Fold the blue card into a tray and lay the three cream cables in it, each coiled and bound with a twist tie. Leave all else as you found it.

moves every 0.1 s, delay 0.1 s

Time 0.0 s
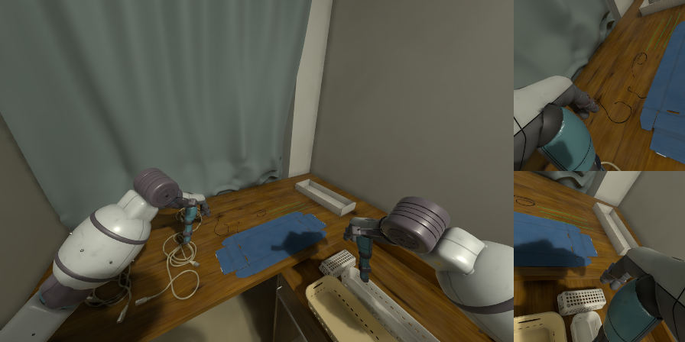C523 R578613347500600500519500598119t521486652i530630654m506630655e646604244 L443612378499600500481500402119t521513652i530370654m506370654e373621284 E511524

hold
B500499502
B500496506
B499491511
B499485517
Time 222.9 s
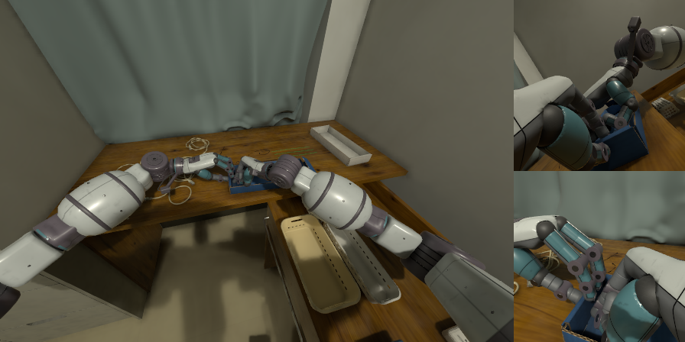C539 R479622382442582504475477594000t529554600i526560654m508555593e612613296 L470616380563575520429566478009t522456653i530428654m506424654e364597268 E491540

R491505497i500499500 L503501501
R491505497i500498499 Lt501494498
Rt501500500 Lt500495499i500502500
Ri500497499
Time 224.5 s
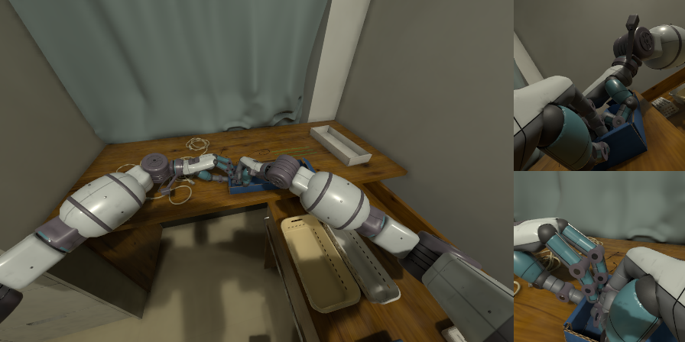C539 R478623382443582504475478594000t530555599i526560654m508555593e611614297 L469617380564574520429567478008t522453652i530426655m506423654e365598268 E491540

L502501501e499497502
R498503498 L502498501e499496502
R499503498t498499500 L501495501e499496502
R499503499 L500494501t500496499i499501499m500501500e499496501
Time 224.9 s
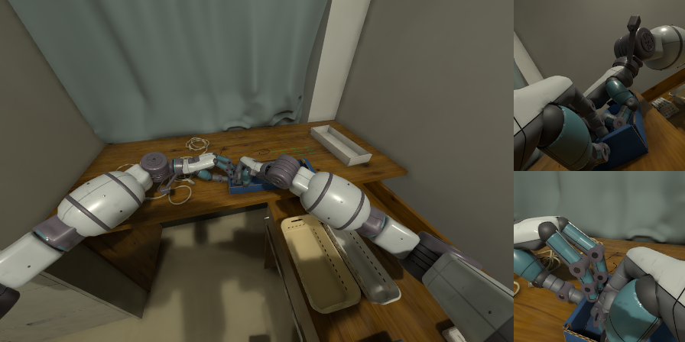C539 R478623381443582505475478594000t530555600i526560654m508555593e611614296 L469616380564575520429567478009t522455652i530428654m506424654e364597268 E491540

L500495501t500495499m500501500
Rt499500500 Lt500496499i500501499
Ri500499500
Rt500501500
hold
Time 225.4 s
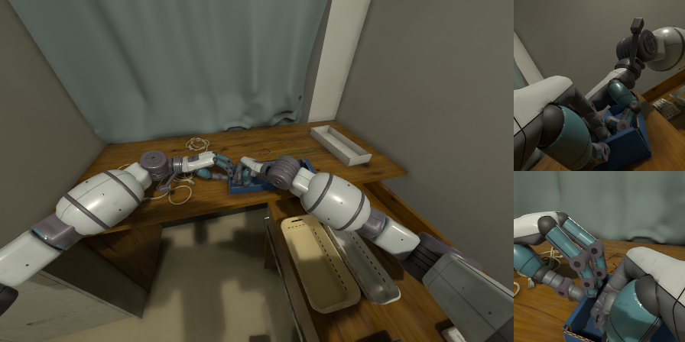C539 R478623381442582505476477594000t529554600i526559654m508555593e612614296 L469615380563575520429567478007t522455652i530429653m506425654e364596268 E491540

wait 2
R499503499
hold
Ri500498499
hold
Ri500497499
Ri500500501
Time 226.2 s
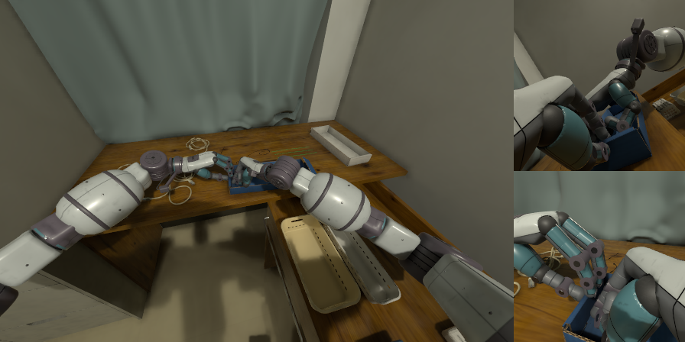C539 R478623381442581505475477594000t529555600i526559653m508555593e612614296 L469615380563575520429567478007t522454652i530429653m506425654e364596268 E491540

Ri500499500
Ri499500500
Rt500501500i500499500
Ri500499500 L500503500
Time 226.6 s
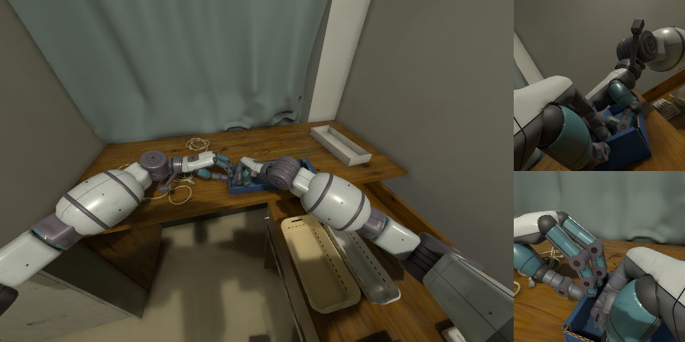C539 R478623381442581505475477594000t529555600i526559653m508555593e612614296 L469615380563575520429567478006t522454652i530429653m506425654e364596268 E491540

Ri499500500 L499506500
Ri499500500 L499509500
R499503500i500499500 L501511501
R500504500i500499500 L502512501i500502500
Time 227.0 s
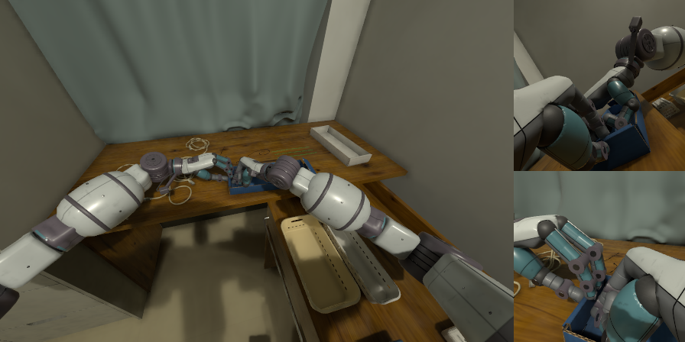C539 R478623381442582505475477594000t529555600i526560654m508555593e612614296 L469617380564574520429567478005t522452651i530427654m506425654e364597268 E491540

L502514501t500500501
Li499505499
L502511501m500504499
Lt500498499
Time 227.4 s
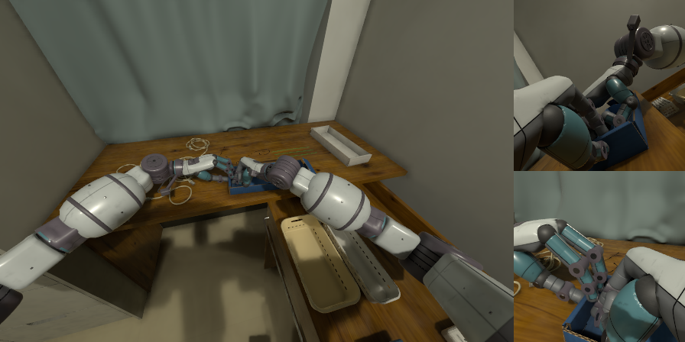C539 R478623382442582504475477594000t530555599i526561654m508555593e612614296 L469618380564574521429567478008t521452652i530425655m506422655e365598268 E491540

Rt500499501i500498499 Lt501497499
hold
L502512502t501495499i500508498m500505499
L502514502
L503516502t501494498i500509497m500506498
R499504499 L503518502t501493498i500510497
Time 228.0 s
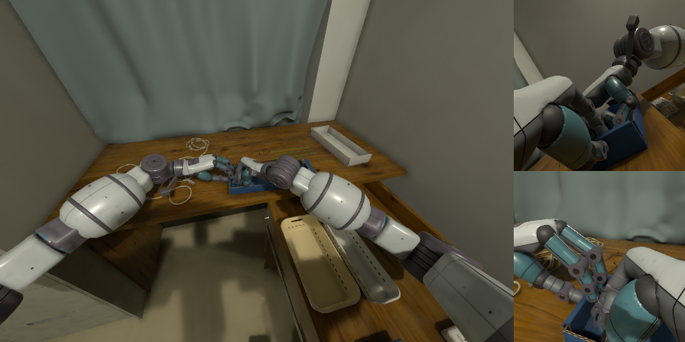C539 R478623382442582504475477594000t530555600i526560654m508555593e612614297 L469618380564574521429567479007t521451651i530424655m506421655e365599268 E491540

hold
Lt501493497i499512496m500509497
hold
L504516502t501492497i499514496
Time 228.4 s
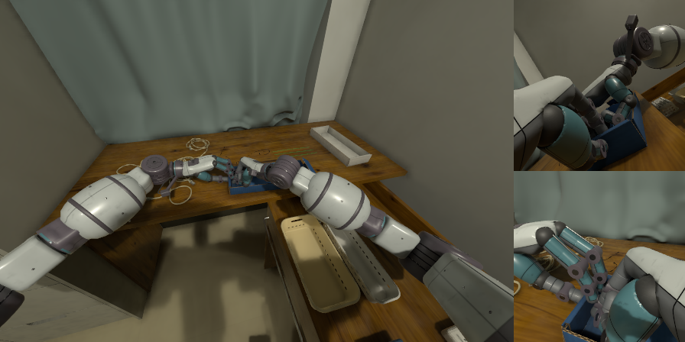C539 R478623382443582504475478594000t530555599i526560654m508555593e612614297 L469619380564574521430568479007t522449651i530423655m506420655e365599268 E491540

Lt502491498m501510497
L503515502t502490497i500515495
L502511502
L502505502t502489496i499516495m500511496e498496502
L501500501t502488496i499517495e497494502
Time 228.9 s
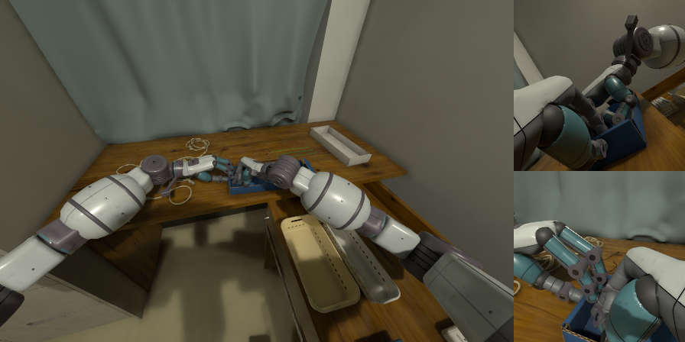C539 R478623382443582504475478594000t530555600i526560654m508555593e612613297 L469618380564574521429568479006t521448650i530423655m506420655e365599268 E491540

L500495501t502486495m500511496e497494501
Ri500499500 L498491501t503484494e497494501
Rt499501500 L497488500t503481493e496493501
R502503500 L497490501t503479492i499514495
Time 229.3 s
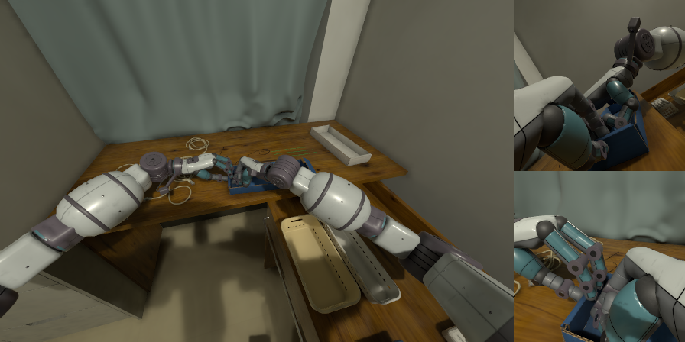C539 R478623381442582504475478594000t530554600i526559653m508555593e612614296 L468616379564575520429567478003t521450651i530428654m505425654e363597268 E491540

R505502501 Lt502488495i500510496m501505498
R508501502 Lt500513504i500497502m500498503
R509501502 Li500497501m500497503
R506500501 Li500497501
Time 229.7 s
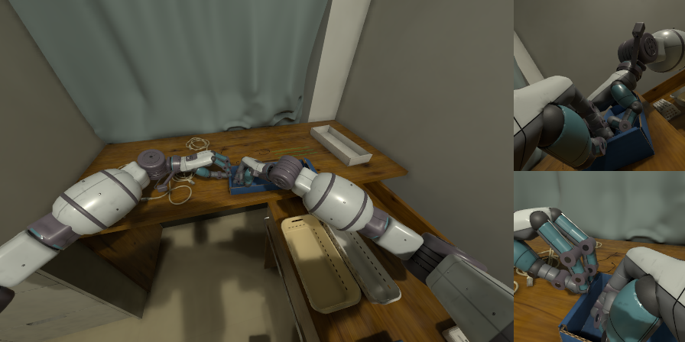C540 R479623381442581505475477594000t530554600i526559654m508555593e613613295 L468614380564575520429567478000t521445650i530431653m506431652e363595268 E491540

Ri500501500
Ri500501500
Rt500501500i500499500
Ri500501500 L500500500
R501494500i500501500 L498496499
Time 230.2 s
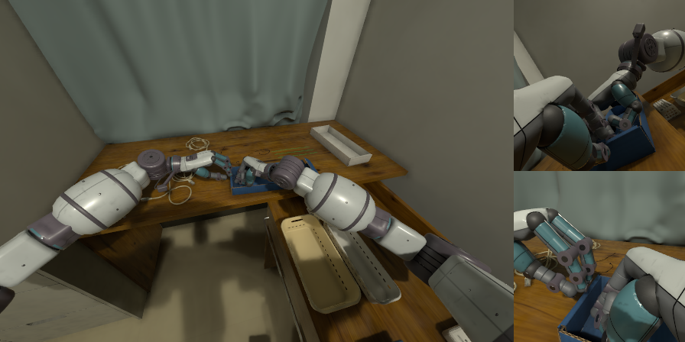C540 R481622382442581505476476594000t529554600i526560654m508555593e614613294 L468614380564575520429567478008t521456653i530428654m506428654e363595268 E491540

R503485501t500501500i500499500e504491505 L496491499
R508479503501500499500 L494487498499498502500
R514479504501500497500 L495486498498495504500
R521480506501500495500t500499500 L495485497497491507500
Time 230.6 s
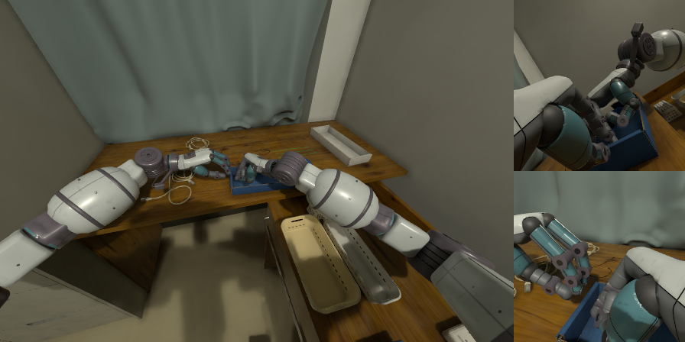C540 R482617382442581506475476594000t529555600i526560654m508555593e616610296 L467611379563575520428566477008t521456653i530428654m506428654e361593267 E491540

R526479508501500493500 L496486496496488509500
R528479509501500492500 L496485496495487510500
R527481510501500493500 L496486496495487510500e481451500
R518488507501500495500 L497490498497491507500e487464500
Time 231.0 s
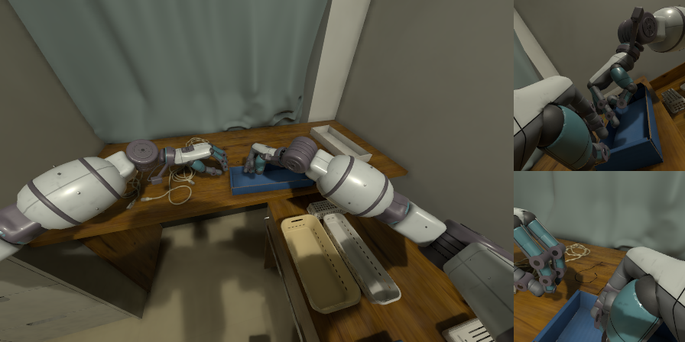C539 R493609385450586507474476594000t529554600i526559653m508555593e622602298 L464605378550583524426555462008t521456653i530428654m506428654e353579266 E491540

R508495503 Le495485500
L500501500
hold
hold
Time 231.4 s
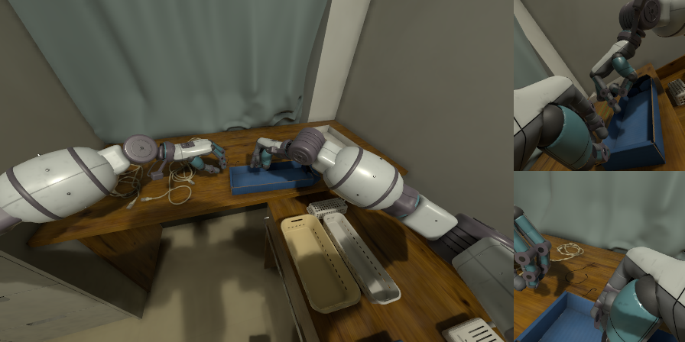C539 R497606387454588508473477593000t529554600i526559653m508555593e624598299 L463603378542587526426550455008t521456653i530428654m506428654e350570266 E491540

hold
hold
R500499499
L501501500
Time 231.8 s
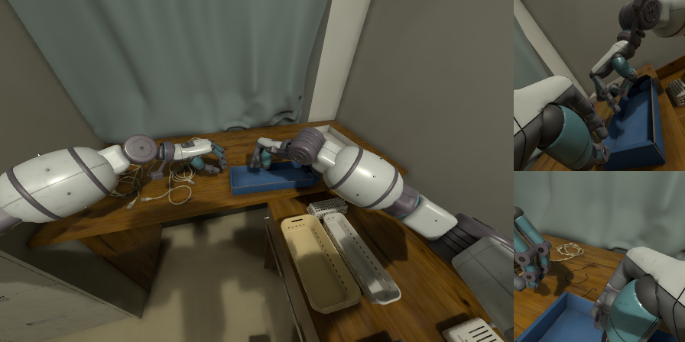C539 R497606387454588508473477593000t529554600i526559653m508555593e624598299 L463603378542587526426550455008t521456653i530428654m506428654e350570266 E491540

hold
hold
hold
Re504492502
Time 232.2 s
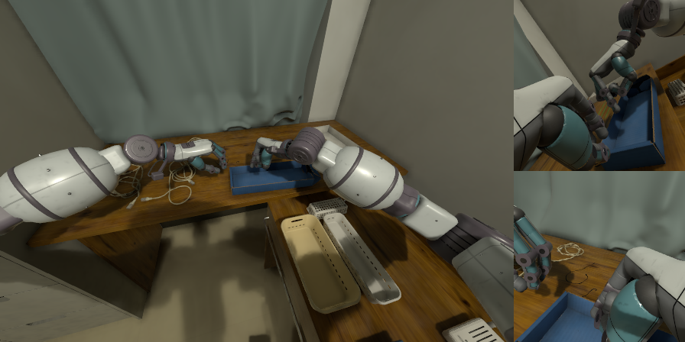C540 R497605387454588508473477593000t529554600i526559653m508555593e624598299 L463603378542587526426550455008t521456653i530428654m506428654e350570266 E491540

Re509482505
R500500500e512474506
Re512472506
Re511472506
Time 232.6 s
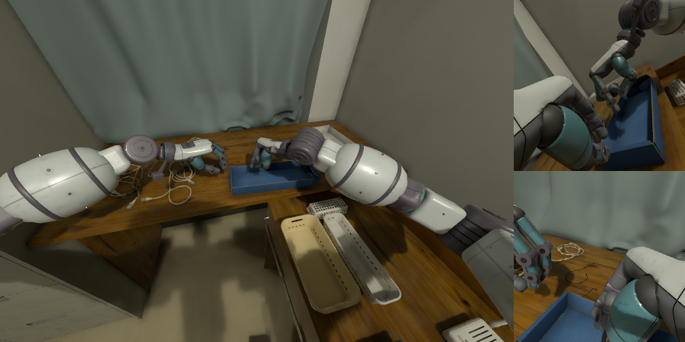C540 R497606387454588508473477593000t529554600i526559653m508555593e627592301 L463603378542587526426550455008t521456653i530428654m506428654e350570266 E491540

Re510473506
Re509473506
Re508473506
Re507474506
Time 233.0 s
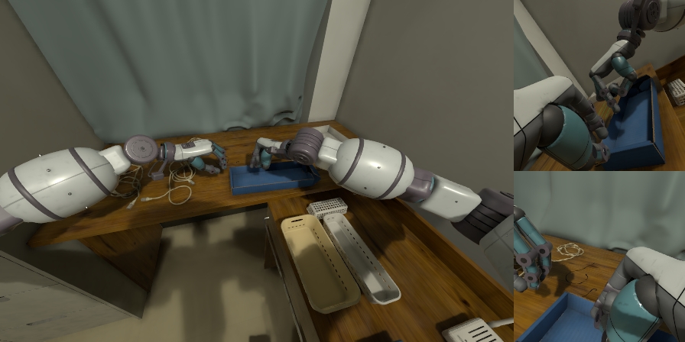C540 R497606387454588509473477593000t529554600i526559653m508555593e631580303 L463603378542587526426550455008t521456653i530428654m506428654e350570266 E491540

Re506475505
Re504475505
Re505475504
hold
